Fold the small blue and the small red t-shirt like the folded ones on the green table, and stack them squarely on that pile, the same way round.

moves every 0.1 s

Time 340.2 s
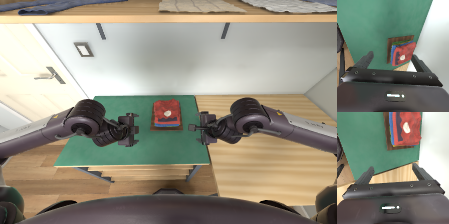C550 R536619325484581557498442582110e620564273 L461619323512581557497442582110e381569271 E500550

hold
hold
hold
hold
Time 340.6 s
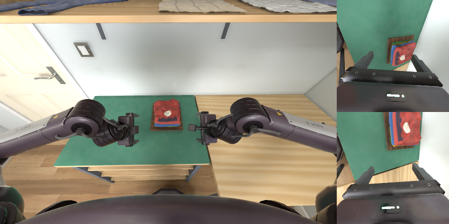C550 R536619325484581557498442582110e620564273 L461619323512581557497442582110e381569271 E500550

done
